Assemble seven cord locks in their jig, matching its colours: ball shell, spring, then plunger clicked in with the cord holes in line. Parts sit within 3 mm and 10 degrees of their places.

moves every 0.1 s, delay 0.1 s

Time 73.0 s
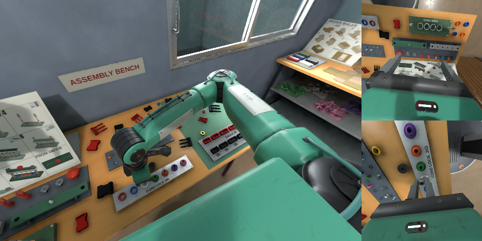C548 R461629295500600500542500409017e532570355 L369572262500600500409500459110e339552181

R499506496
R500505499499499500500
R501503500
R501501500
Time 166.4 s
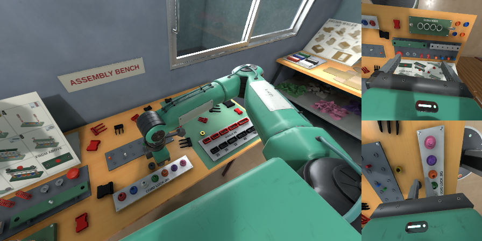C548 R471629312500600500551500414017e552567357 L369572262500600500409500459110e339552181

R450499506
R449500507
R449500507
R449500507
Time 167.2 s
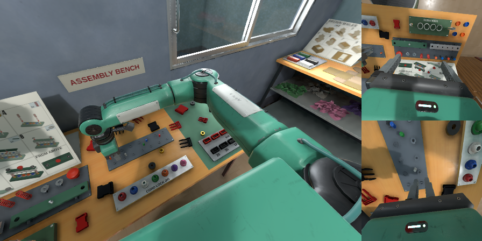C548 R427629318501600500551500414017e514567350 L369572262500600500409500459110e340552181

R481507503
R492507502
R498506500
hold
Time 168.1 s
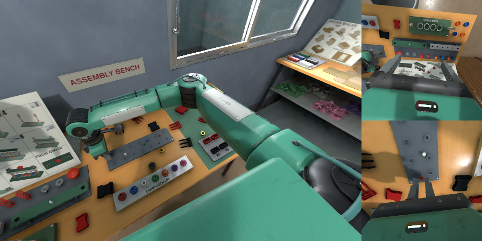C548 R417633320500600500551500414017e506569346 L369572262500600500409500459110e340552181

R502504500
R502506500
R501507500
R501505500
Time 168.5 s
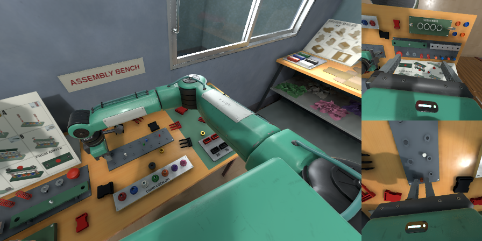C548 R417636320500600500551500414017e506570346 L369572262500600500409500459110e340552181

R501502500
hold
R501499500500500500483
hold
hold
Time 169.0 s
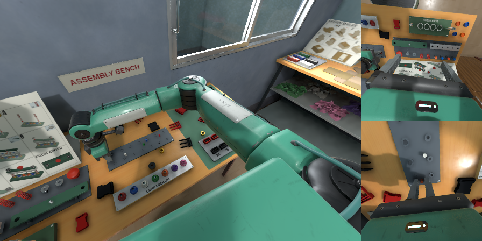C548 R417637321500600500551500414017e506571346 L369572262500600500409500459110e340552181

hold
hold
hold
R502494500
R502487499
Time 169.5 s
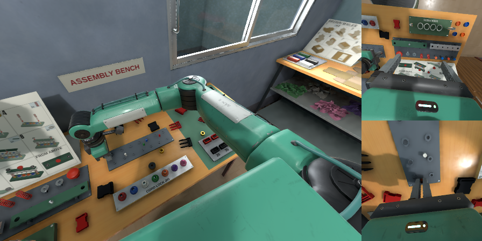C548 R417637321500600500551500414007e506571346 L369572262500600500409500459110e340552181

R507479498
R514475496
R530480492e521488511
R546489488e532493514
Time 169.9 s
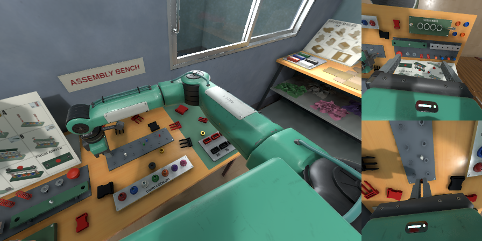C548 R421628319500600500551501414007e509567348 L369572262500600500409500459110e340552181

R555495486e540496515
R557498485
R556500485
R556500485499501499500
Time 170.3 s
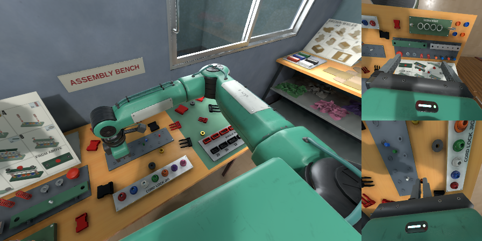C548 R444626313499600501551501414007e525564354 L369572262500600500409500459110e339552181

R556500485
R555500485
R551500486
R544501488
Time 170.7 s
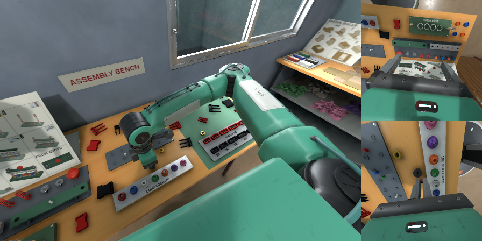C548 R467626307500600500550500413007e543565357 L369572262500600500409500459110e339552181

R532503491500501500500
R520505494
R510505497
R504503499
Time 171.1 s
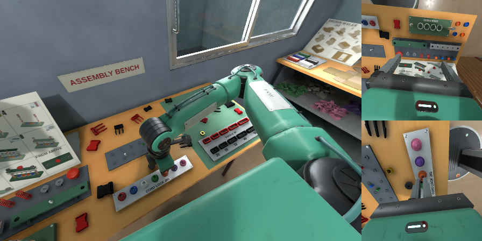C548 R478628304499600500549501413007e554567357 L369572262500600500409500459110e339552181

R501502499
hold
hold
hold
R501501500
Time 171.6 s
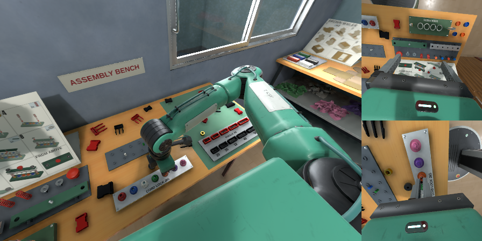C548 R478629304500600500549500413007e555567357 L369572262500600500409500459110e339552181

R502502500
R502503499e500499500
R501504499
R501505500
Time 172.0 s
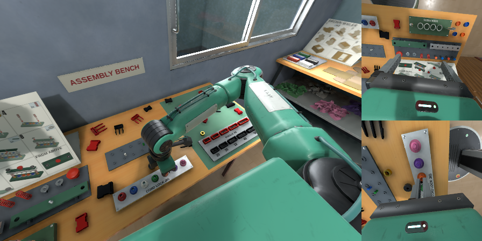C548 R479630304500600500549500413007e555567357 L369572262500600500409500459110e339552181

R501505500
R501505499
R501506499
R501505500
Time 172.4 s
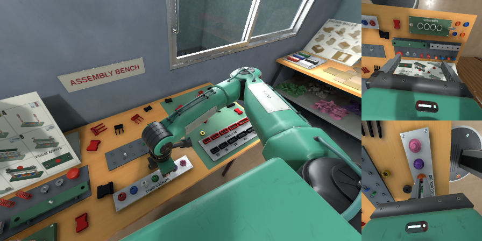C548 R479633304500600500549500413007e554569357 L369572262500600500409500459110e339552181

R501503500
R501501500
R501499500
hold
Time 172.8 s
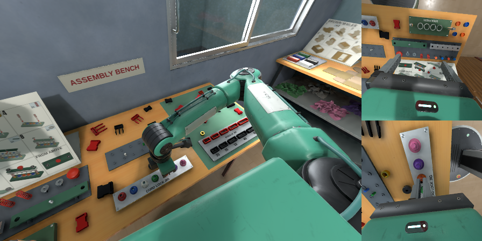C548 R478633304500600500549500413007e554569357 L369573262500600500409500459110e339552181

hold
hold
R501499500500500500510
R501499500500500500508
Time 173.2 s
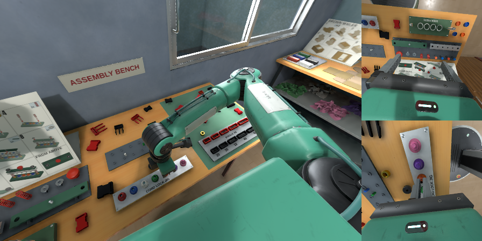C548 R479633304500600500549500413007e555569357 L369572262500600500409500459110e339552181

hold
hold
hold
R501497499
R501493499
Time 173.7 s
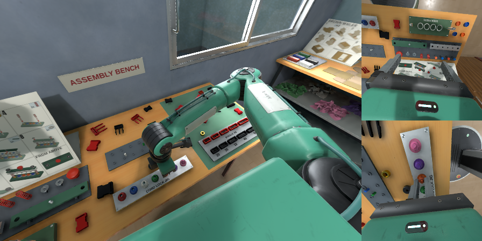C548 R479633304500600500549500413015e555569357 L369572262500600500409500459110e339552181

R501493499
hold
hold
R501499500500500500485
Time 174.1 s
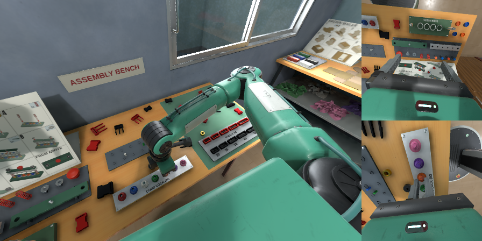C548 R478631304500600500549500413015e554568357 L369572262500600500409500459110e339552181

hold
hold
hold
hold
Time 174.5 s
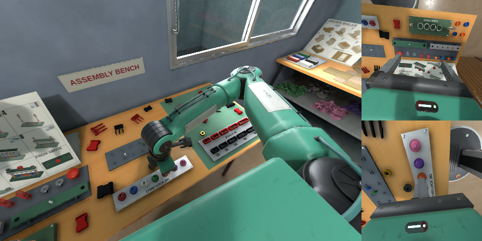C548 R478631304500600500549500413000e554568357 L369572262500600500409500459110e339552181

R501501499
R501502499
R502504500
R502505500
R501507500
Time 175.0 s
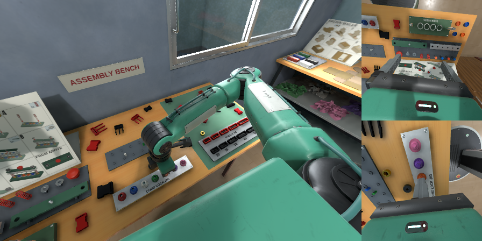C548 R478632304500600500549500413000e554569357 L369572262500600500409500459110e339552181

R501510500
R502512500
R502515500
R502517500
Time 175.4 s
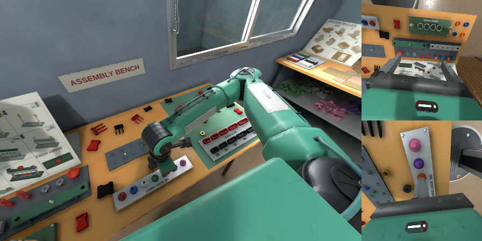C548 R478633304499600501549501413000e554569357 L369573262500600500409500459110e339552181

hold
R502518500
hold
R502515500
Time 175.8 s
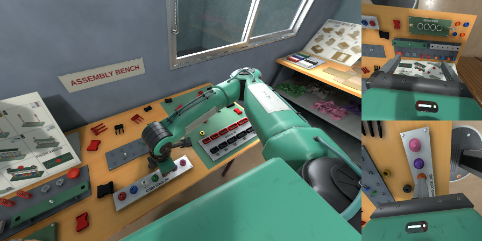C548 R478633305499600501549501413000e554569357 L369573262500600501409500459110e339552182

R502512500
R502507500
R502501500
R502497500
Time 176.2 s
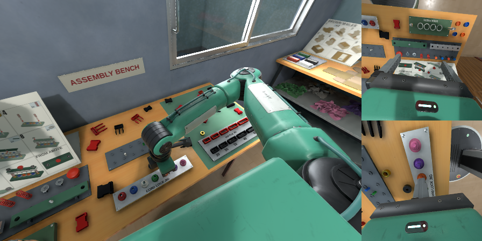C548 R478632304500600500549500413000e554569357 L369573262500600500409500459110e339552182

R501496500
R501496499
R501497499500500500517
hold
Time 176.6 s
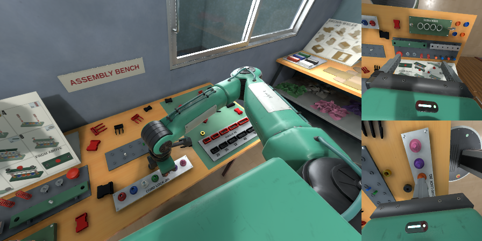C548 R479631304500600500549500413000e555568357 L369572262500600500409500459110e339552181

hold
hold
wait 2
R501498499
R500496500
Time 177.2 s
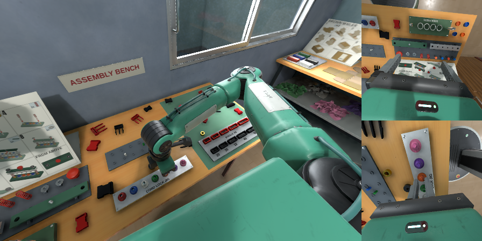C548 R478631304500600500549500413017e555568357 L369572262500600500409500459110e339552181

R497495505500498500500
R491496513500496500500
R480498525500493500500
R471500536500490500500e490493501
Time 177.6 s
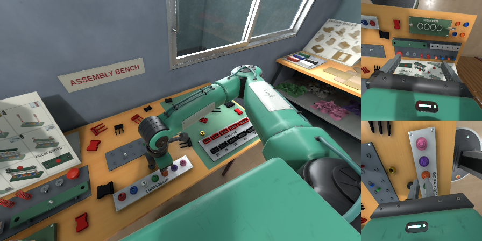C548 R475629308500600500553500415017e554567357 L369572262500600500409500459110e339552181

R466500541500488501500e487491501
R465500543501488501500e483495500
R467500542501488500500e483499500
R469502538500489500500e480501499
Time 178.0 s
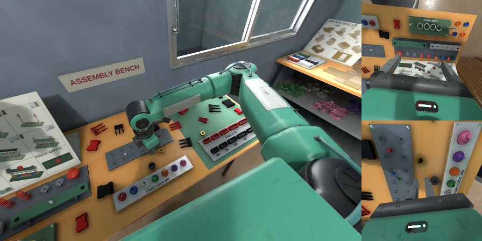C548 R461629326500600500566500425017e549564357 L369572262500600500409500459110e339552181

R475505530500491501500e484502499
R484507521501494501500
R492507510
R498506503
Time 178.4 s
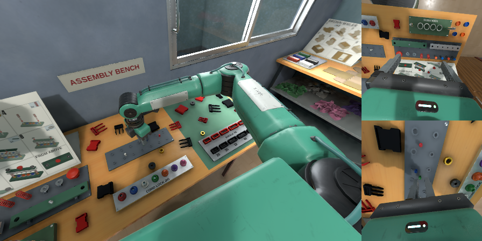C548 R451632338501600500575500434017e542564357 L369572262500600500409500459110e340552181

R501504500
R501502500
hold
hold
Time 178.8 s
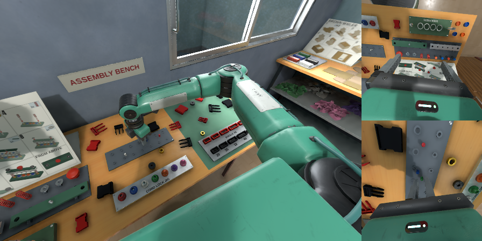C548 R451633338500600500575500434017e541566357 L369572262500600500409500459110e339552181

hold
R501502499
R501504500
R502506500
R502507500
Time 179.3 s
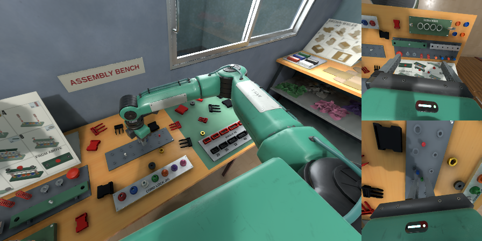C548 R451635338500600500575500434017e541566357 L369572262500600500409500459110e339552181

R501505499
R501502499
hold
hold
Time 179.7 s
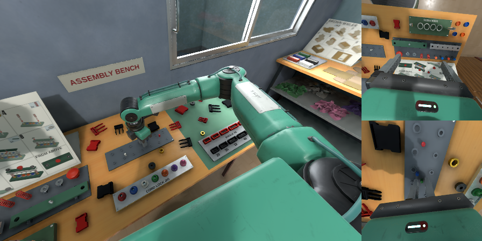C548 R451637338500600500575500434017e541568356 L369572262500600500409500459110e339552181

R501499500500500500483
hold
hold
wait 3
R501495500
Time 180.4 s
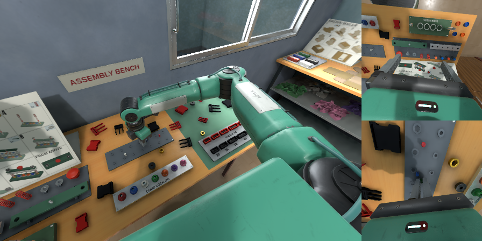C548 R451637338500600500575500434007e541568356 L369572262500600500409500459110e339552181

R501489499
R503480496
R505475491500502500500
R511479478500505500500
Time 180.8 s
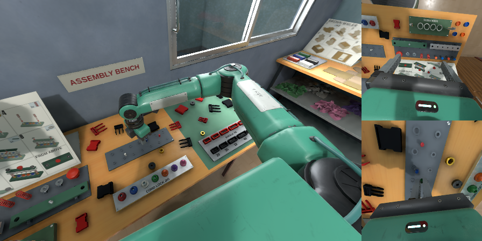C548 R451631337500600500574500433007e542565357 L369572262500600500409500459110e339552181

R518488464500508500500e506494501
R522494456500509500500e506497501
R523497453499510500500e502500500
R523500452499510500500
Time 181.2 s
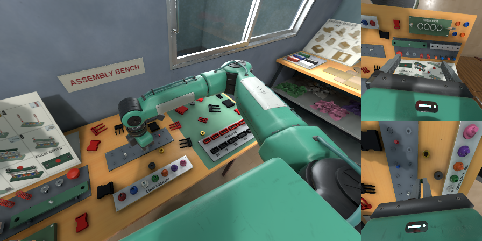C548 R458626322500600501566501425007e544563357 L369572262500600500409500459110e339552181

R523500454500510500500
R520500460500509500500
R516501468499507500500
R511503478499505499500
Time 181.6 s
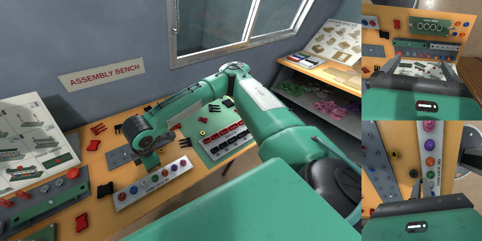C548 R467626304499600501555501416007e543564357 L369572262500600500409500459110e339552181

R507504487
R504504494500501500500
R502503498
R501502500
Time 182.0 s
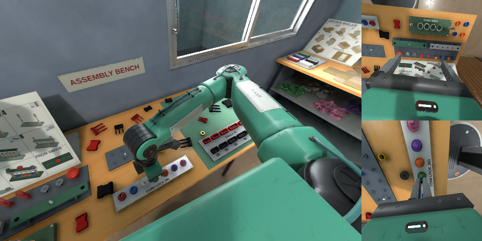C548 R469628299500600500552500414007e541566357 L369572262500600500409500459110e339552181

hold
hold
hold
R501501499
R502502499
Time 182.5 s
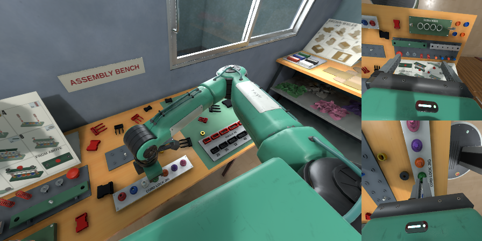C548 R469629299500600500552500414007e541567357 L369572262500600500409500459110e339552181

R502504499
R501504499
R501504499
R501504499
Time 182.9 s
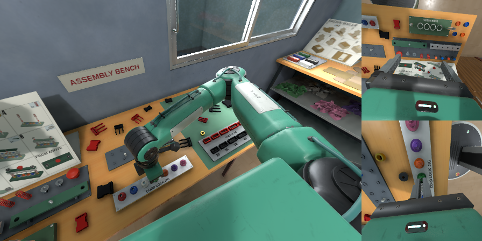C548 R469631298500600500552500414007e541568356 L369572262500600500409500459110e339552181

R501504500
R501505500
R501507499
R501507499
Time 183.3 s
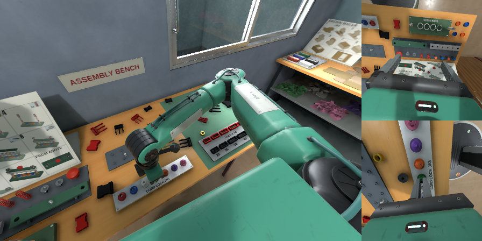C548 R469633299500600500552500414007e541569356 L369572262500600500409500459110e339552181

R501509499
R501512500
R501513500
R501514500
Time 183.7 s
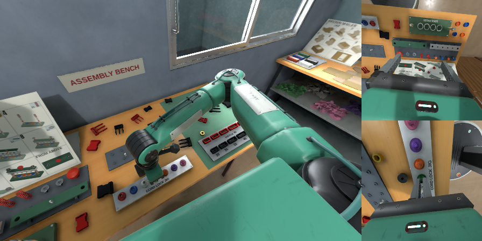C548 R469634299500600501552501414007e541570357 L369572262500600500409500459110e339552182

hold
hold
R502510500
R502506500
R502502500
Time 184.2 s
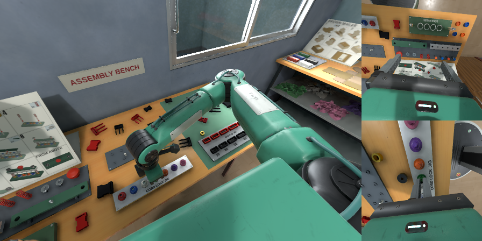C548 R469634299500600501552501414007e541570357 L369572262500600500409500459110e339552182

R502497500
R502495500
hold
R501497499
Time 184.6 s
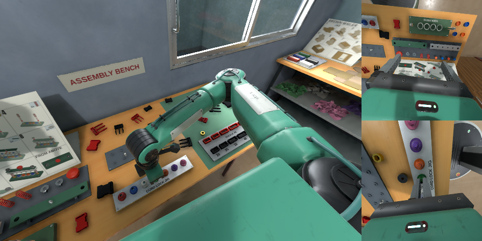C548 R469633299500600500552500414007e541570356 L369572262500600500409500459110e339551181

hold
hold
hold
R501502500
R501504499
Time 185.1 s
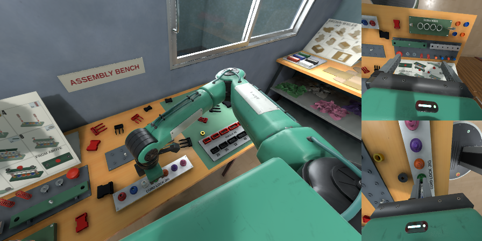C548 R469632299500600500552500414007e541569356 L369572262500600500409500459110e339552181

R501503499
R501501500500500500510
R501500500500500500509
hold
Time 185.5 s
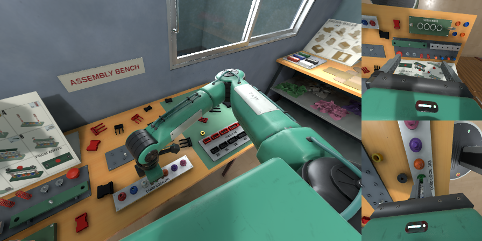C548 R469634299500600500552500414017e541570356 L369572262500600500409500459110e339552181

hold
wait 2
R501496500
R501492500
R500489501
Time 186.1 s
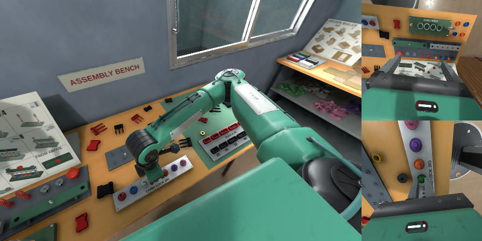C548 R469633299500600500552500414016e541570356 L369572262500600500409500459110e339552181

R496489503500501500500
R484493511500504500500e492492500
R472497519500506500500
R464499526500508500500
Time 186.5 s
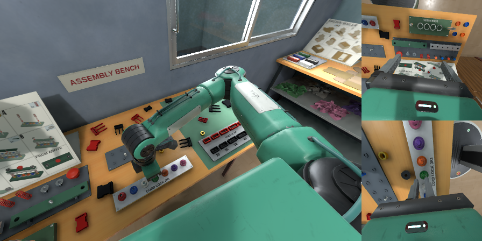C548 R466629301500600500549500413016e539567357 L369572262500600500409500459110e339552181

R461500529500509501500
R460500529500509501500
R460500529501509500500
R462501527501508500500
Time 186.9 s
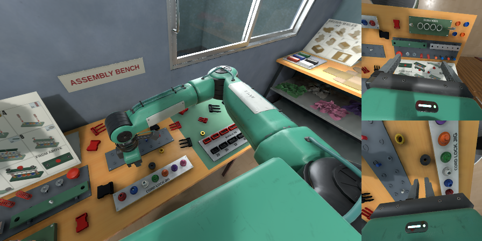C548 R449629313500600500538500408016e532567355 L369573262500600500409500459110e339552181

R466503524501507501500
R476505517500505501500
R486507510500504501500e490502497
R495507505
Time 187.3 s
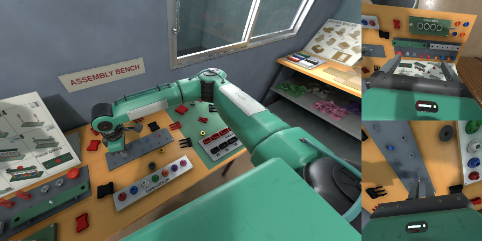C548 R435631323501600500528500404016e523568353 L369573262500600500409500459110e340552181

R499505501
R500502499
R501501499
hold
